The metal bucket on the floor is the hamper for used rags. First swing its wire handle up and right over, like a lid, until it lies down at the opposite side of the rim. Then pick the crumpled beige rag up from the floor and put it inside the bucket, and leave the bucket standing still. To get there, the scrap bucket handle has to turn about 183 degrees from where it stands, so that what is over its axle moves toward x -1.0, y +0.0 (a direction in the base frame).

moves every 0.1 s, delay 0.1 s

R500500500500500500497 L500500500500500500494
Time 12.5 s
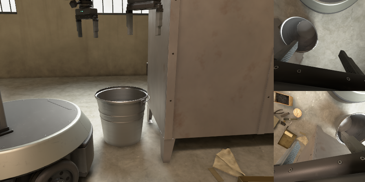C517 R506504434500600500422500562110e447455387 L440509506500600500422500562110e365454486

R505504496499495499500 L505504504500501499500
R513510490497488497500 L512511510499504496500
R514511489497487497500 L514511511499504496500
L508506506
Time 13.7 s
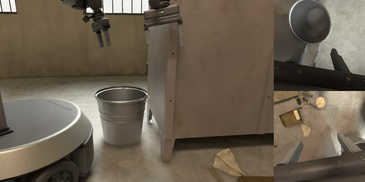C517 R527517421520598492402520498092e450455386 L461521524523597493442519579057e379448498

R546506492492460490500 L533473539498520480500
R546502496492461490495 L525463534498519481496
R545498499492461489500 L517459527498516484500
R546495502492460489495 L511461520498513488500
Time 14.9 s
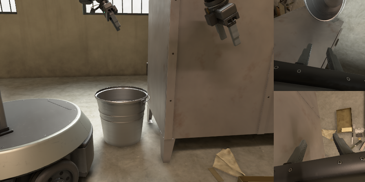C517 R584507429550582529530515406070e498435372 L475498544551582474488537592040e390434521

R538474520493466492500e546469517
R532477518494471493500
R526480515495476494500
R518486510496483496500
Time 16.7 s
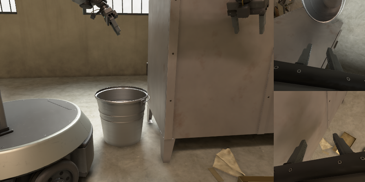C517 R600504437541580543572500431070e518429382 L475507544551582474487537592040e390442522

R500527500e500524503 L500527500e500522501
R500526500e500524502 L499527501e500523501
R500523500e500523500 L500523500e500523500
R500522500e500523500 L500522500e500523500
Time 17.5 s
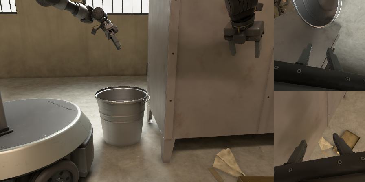C517 R600523437541580543572500431070e517446383 L475525544551582473488537592040e390458522

R500521500e500523499 L500521500e500523500
R500522500e500523500 L500523500e500523500
R500523500e500523500 L500524500e500523500
R500522500e500523500 L500523500e500523500
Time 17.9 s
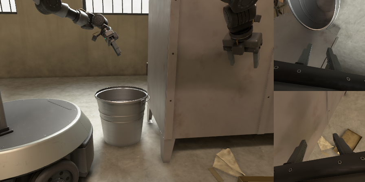C517 R600533437541580543572500431070e518457383 L475536544551582473488538592040e390470522

R500523500e500523500 L499522500e500523500
R500523500e500523500 L500522500e500523500
R500523500e500523500 L500523500e500523500
R500522500e500524500 L500523500e500523500
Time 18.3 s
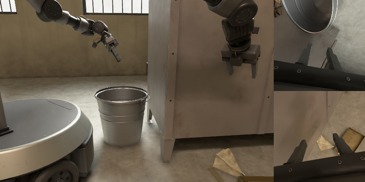C517 R600543437541580543572500431070e518466383 L475545544551582473488537592040e390479522

R500522500e500523499 L500522500e500523500
R499523501e500523500 L500523500e500523500
R500523500e500523500 L500523500e500523500
R500522500e500523499 L500522500e500523499
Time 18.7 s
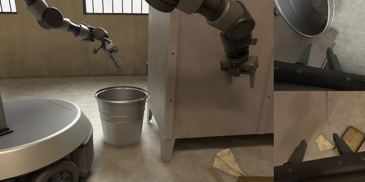C517 R600552437541580543572500431070e518476383 L475554544551582473487537592040e390489522

R500522500e500523500 L500523500e500523500
R500522500e500522500 L500522500e500522500
R500522500e500523499 L499522500e500523500
R500518500e500522497 L500518500e500524499
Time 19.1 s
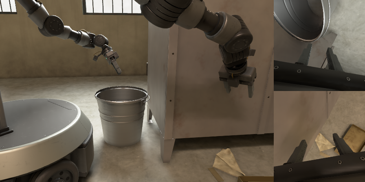C517 R600560437541580543572500431070e518483383 L475562544551582473487537592040e390496522

R500514500e499520496 L500514500e500521499
R500508500e500513497 L500509500e500513499
hold
R500501500
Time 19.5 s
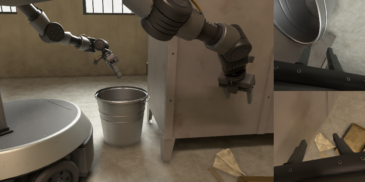C517 R600565437542580543572500431070e517490381 L475567544551582474487537592040e390504522

hold
hold
hold
hold
L501512496
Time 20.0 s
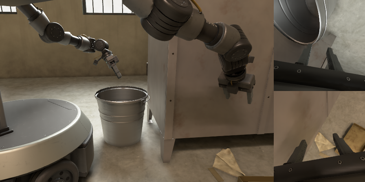C517 R600565437541580543572500431070e518490382 L475567544551582473488537592040e390504521

L501525491
L501536486
L502540484
L502538484
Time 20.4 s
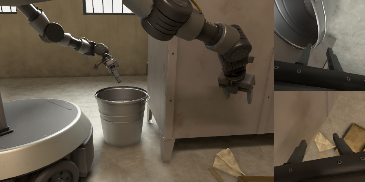C517 R600565437541580543572500431070e518490382 L476578540551582473488538592040e391503521

L502533486
L502519490
L502505493
L501492496
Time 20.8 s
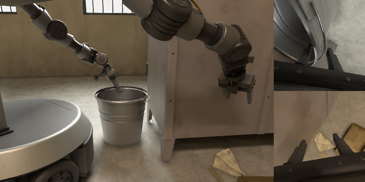C517 R600565437541580543572500431070e518490382 L476589535551582473488538592040e395501520

L500483498
L499478500
L499477500499500498500
L498478500497501488500
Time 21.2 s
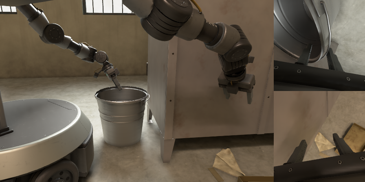C517 R600565437541580543572500431070e518490382 L477583534551582474487537592040e391505517

L496479500495503480500
L496484499496504482500
L500487499500505490500
L501491497503506495500
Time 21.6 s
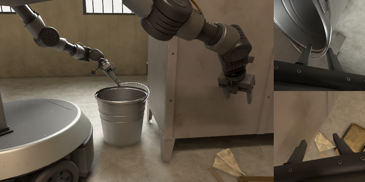C517 R600565437541580543572500431070e518490382 L475575534565569468499543590040e384509517

L501492497505506496500
L501491496505506496500
L501490495505506496500
L501489494505507496500
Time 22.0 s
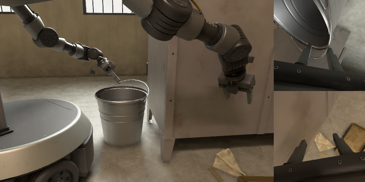C517 R600565437541580543572500431070e518490382 L476571533566567467509537593040e383510516

L500490493506507496500
L500489493507508496500
L499488491507508495500
L498487489508509495500
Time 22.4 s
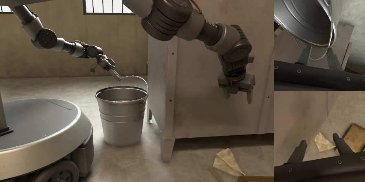C517 R600565437541580543572500431070e518490382 L476567531567567467520527594040e381512514

L497487488509509496500
L496488486510510496500
L495489484510510496500
L494491484511511496500
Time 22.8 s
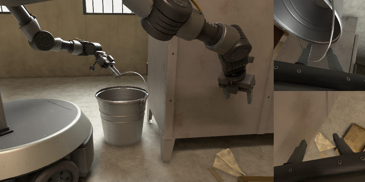C517 R600565437541580543572500431070e518490382 L474561526567567467533513593040e378514511

L495492484511511497500e495506489
L495493484512510498500
L494494483512510498500
L492494483512510498500
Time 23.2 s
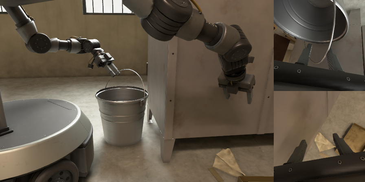C517 R600565437541580543572500431070e518491382 L472558519564570469547497588040e376517506

L491495484512510499500
L491496484512509500500
L491498483512509500500
L491500483512509500500
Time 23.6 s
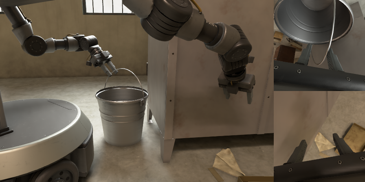C517 R600565437541580543572500431070e518491382 L469556512561574472558482579040e372519503

L490501484512508501500
L490502484511507502500
L490504484510507502500
L489507483510507502500
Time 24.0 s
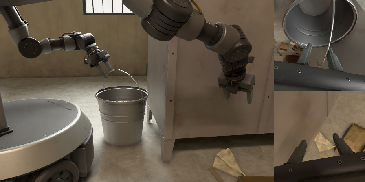C517 R600565437541580543572500431070e518491382 L465557506557579478566471569040e368521500

L488509483510506503500
L487511483509505503500
L488512485508505503500
L488514486507505504500
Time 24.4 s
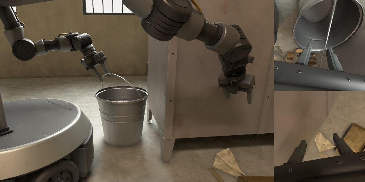C517 R600565437541580543572500431070e518491382 L460561499553584485573465559040e362523496

L489514488506504504500
L490515489506504504500e488502497
L491514491506503503500
L493514493505503503500
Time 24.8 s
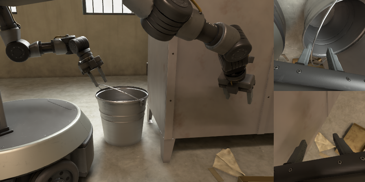C517 R600565437541580543572500431070e518490382 L456567494547588489578464551040e358524496

L494514494504502503500
L496513495504502503500
L496513496504502503500
L497511497504502503500
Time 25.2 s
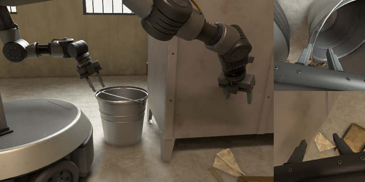C517 R600565437541580543572500431070e518490382 L453572492543590493581464547040e356523498

L497511498503502503500
L498511498503502503500
L498512499503501503500
L498514498504501504500
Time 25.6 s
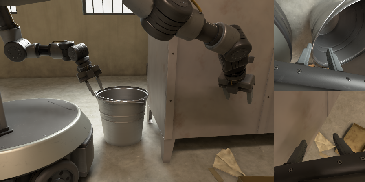C517 R600565437541580543572500431070e518490382 L452577491539592497584466542040e357523501

L499518498505501505500
L499519499504500503500
L499518500502500501500
L497512499
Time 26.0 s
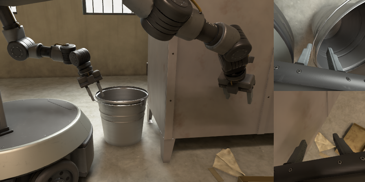C517 R600565437541580543572500431070e518490382 L452584490534594502586468540040e359522505

L495504497
L490488495
L487473494
L486463494
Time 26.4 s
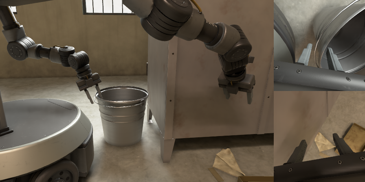C517 R600565437541580543572500431070e518490382 L449583489534594502586468540040e355522503

L488464494
L493477497
L497491499
hold
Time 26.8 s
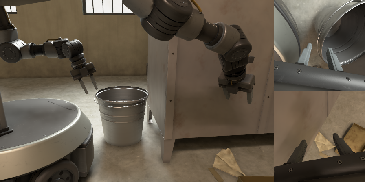C517 R600565437541580543572500431070e518490382 L445572487535594502586468540040e352524496

L500500500
hold
L497500506500500498500
L491499516498500494500
L485495528497500490500
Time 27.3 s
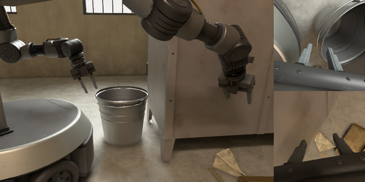C517 R600565437541580543572500431070e518490382 L444571489536593502586466539040e349524497

L482490536496500487500
L480483543496500487500
L479476549496500487500
L480472549497500489500
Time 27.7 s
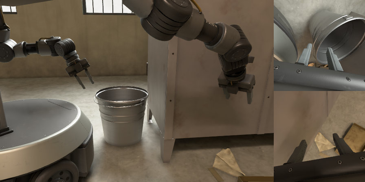C517 R600565437541580543572500431070e518490382 L438568501549587497580456541040e338523501

L483472544498501491500
L487475537498501493500
L489479529498500495500
L493485520499500497500
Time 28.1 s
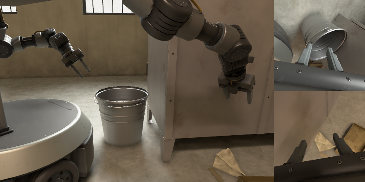C517 R600565437541580543572500431070e518490382 L430556520561579494573447543040e328518515

L496493509
hold
hold
hold
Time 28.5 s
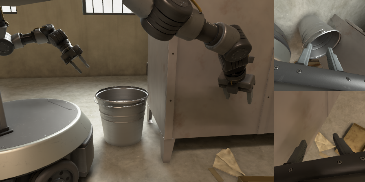C517 R600565437541580543572500431070e518490382 L429553524563578493572446543040e327517518

R500501500 L500501500
R500504500e499505499 L500504500e500505500
R500509500e499510499 L500509500e500510500
R499514500e499516498 L500515500e500515500
R500518500e500519499 L501518500e500519500
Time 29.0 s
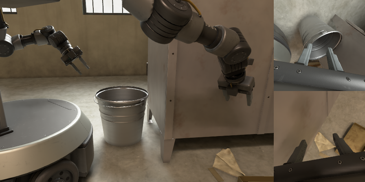C517 R600568437541580543572500431070e517492382 L429555524562578493572446543040e327518517

R500523500e500522500 L500523500e500522499
R500527500e500524502 L500527500e499524497
R500527500e500523503 L500528500e498523497
R500525500e500523502 L500525500e499523498
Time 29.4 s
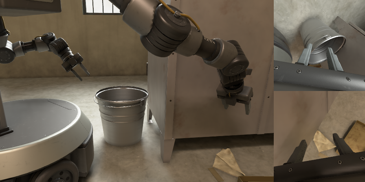C517 R600579437541580543572500431070e517503382 L429567524563578493572446543040e327529517

R501522500e500522500 L500522500e500522500
R500521500e500522499 L500521500e500522500
R500522500e500522500 L500523500e499522500
R500521500e500522499 L500521500e499522500
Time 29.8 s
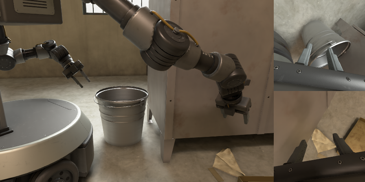C517 R600588437541580543572500431070e517512383 L429576524563578493572446543040e327538516

R500522500e500523500 L499522500e499522500
R500521500e500523499 L500521500e500523500
R500522500e500522500 L500523500e500522500
R500521500e500522499 L500522500e500522500
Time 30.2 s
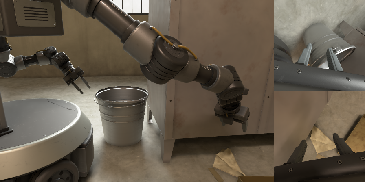C517 R600597437541580543572500431070e517521383 L429585524563578493572446543040e327547516

R500522500e500522500 L500523500e499522500
R500521500e500522499 L500521500e500522500
R500522500e500522500 L500522500e500522500
R500523500e500523500 L500522500e500523500
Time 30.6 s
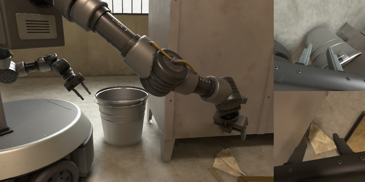C517 R600605437541580543572500431070e517528383 L429592524563578493572446543040e326554516

R500523500e500523500 L500523500e500523500
R500522500e500523499 L500522500e500523500
R500522500e500523500 L500522500e500523500
R500522500e500523500 L500522500e500522500
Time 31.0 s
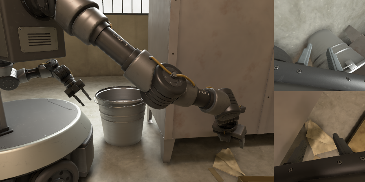C517 R600615437541580543572500431070e517539382 L429603524563578493572446543040e327565516

R500522500e500522500 L500523500e499522500
R500521500e500522500 L500522500e499522500
R500521500e500522500 L500521500e500522500
R500520500e500522499 L500519500e500522501
